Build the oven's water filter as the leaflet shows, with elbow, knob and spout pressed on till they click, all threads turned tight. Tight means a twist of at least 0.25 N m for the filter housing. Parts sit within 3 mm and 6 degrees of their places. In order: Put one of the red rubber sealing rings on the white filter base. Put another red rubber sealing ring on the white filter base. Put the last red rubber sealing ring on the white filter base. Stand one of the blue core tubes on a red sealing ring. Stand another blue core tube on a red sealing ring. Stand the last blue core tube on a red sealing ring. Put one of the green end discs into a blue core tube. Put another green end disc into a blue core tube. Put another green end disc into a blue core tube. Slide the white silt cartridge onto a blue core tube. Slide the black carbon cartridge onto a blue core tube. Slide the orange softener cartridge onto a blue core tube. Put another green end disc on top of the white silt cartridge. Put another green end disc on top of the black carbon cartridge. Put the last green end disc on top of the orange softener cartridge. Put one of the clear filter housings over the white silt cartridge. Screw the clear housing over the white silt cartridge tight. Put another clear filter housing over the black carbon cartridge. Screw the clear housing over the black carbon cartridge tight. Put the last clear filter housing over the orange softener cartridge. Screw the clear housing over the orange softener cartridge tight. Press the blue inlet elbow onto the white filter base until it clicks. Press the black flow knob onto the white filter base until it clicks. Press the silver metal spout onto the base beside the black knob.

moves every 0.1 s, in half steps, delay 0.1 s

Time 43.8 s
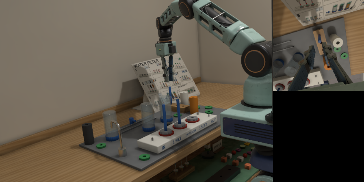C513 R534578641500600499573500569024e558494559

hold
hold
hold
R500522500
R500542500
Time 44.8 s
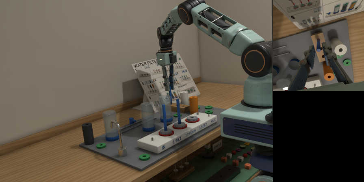C513 R534592642500600500573500569024e556499561

hold
hold
R500498500500500500484
hold
hold
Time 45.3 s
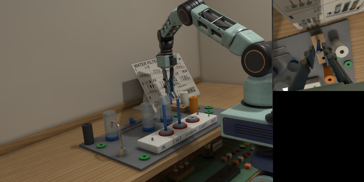C513 R534593642500600500573500569017e556499561

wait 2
R500500500500500500497
R500500500500500500497
R500500500500500500497
hold
R500500500500500500497
R500500500500500500497
R500500500500500500497
R500500500500500500497
R500500500500500500497
R500500500500500500497
R500500500500500500497
R500496500500500500497
R500476500500500500497e497494495
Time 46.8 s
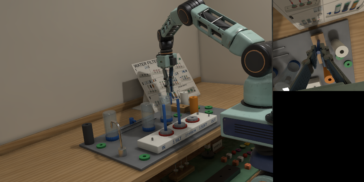C513 R534593642500600500573500569011e556499561

R500454500500500500497e501486490
R500446497500500500497e505482488
R502448491
R508458464
R514470433
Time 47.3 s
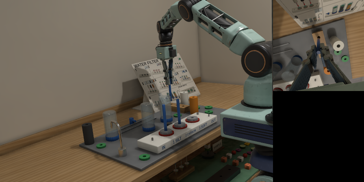C513 R535581639500600500573500569011e557491556

R521482401
R523488381
R527494374
R527498374499500499497
R527500374
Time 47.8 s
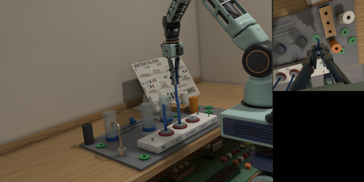C513 R541578608499600501573500569011e563469532

R525500375
R525502375
R526502381
R522504394
R519508410
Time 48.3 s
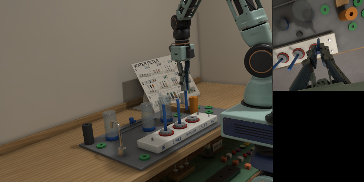C513 R547578576500600501573499569011e579456511

R512514438
R506516466
R501512487
hold
R501500501
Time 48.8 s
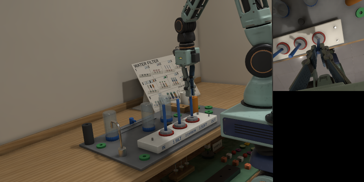C513 R549581566500600500573500569011e583455508

hold
hold
hold
R500502500
R500506500
R500510500
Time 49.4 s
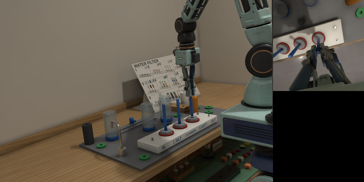C513 R549582566500600500573500569011e582455508

R500510500
R500510500
R500508500
R500508500
R500510500
